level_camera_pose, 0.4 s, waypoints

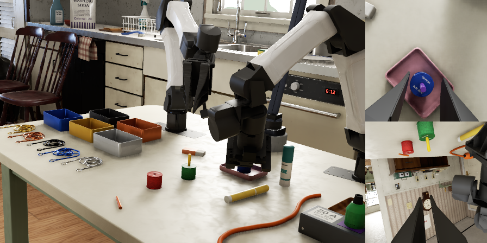R 33 254 1111, -20 34 -92, 98 2 -20, 14. L 177 365 1092, 6 88 47, 99 0 -12, 50. Camera 403, 1 25 97, 100 -5 0
R508564528480534408598502480014 L544591523506588547599500488050

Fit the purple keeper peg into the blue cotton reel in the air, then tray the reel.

R508564528480535408598503480014 L542573520504589546599502488050
